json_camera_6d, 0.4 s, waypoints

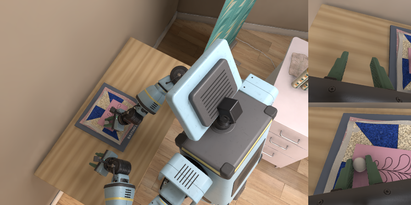R -258 111 1629, -76 19 62, 10 -91 40, 24. L -287 278 1450, -68 -3 73, 46 -79 40, 45. Base. Camera 1594, 8 -40 -91
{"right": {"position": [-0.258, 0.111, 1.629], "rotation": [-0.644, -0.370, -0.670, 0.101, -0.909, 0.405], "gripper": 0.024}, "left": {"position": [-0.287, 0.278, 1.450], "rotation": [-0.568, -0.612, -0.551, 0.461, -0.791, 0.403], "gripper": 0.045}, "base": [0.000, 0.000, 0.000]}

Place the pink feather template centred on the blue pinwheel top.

{"right": {"position": [-0.258, 0.111, 1.629], "rotation": [-0.645, -0.369, -0.669, 0.102, -0.909, 0.403], "gripper": 0.047}, "left": {"position": [-0.287, 0.278, 1.450], "rotation": [-0.568, -0.612, -0.551, 0.461, -0.791, 0.403], "gripper": 0.045}, "base": [0.000, 0.000, 0.000]}
